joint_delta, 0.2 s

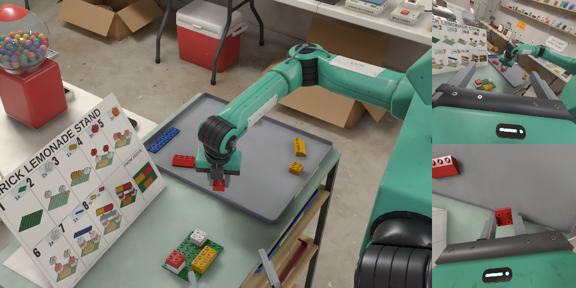R joints 81 23 -90 102 -106 99 148, 549 -72 62, 7 -22 -97, -94 -35 1, 30. L joints -23 37 64 144 -56 67 -17, 326 342 328, 63 -77 -7, -75 -63 21, 110. Torso joints 585. Camera 118 803 1029, 34 -68 -65, -89 -46 1

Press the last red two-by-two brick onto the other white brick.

R512478497506494492433470
